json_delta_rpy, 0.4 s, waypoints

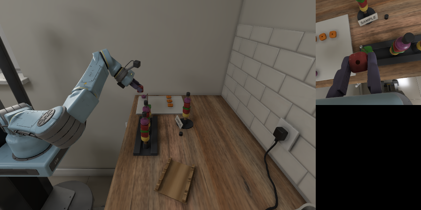R 586 98 205, 74 0 -67, 1 -100 0, 28. Camera 668 -561 503, 0 87 -50, 100 0 1

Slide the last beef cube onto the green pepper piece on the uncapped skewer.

{"arm": {"position": {"x": 29.6, "y": 0.8, "z": -4.5}, "grip": 0.32}}
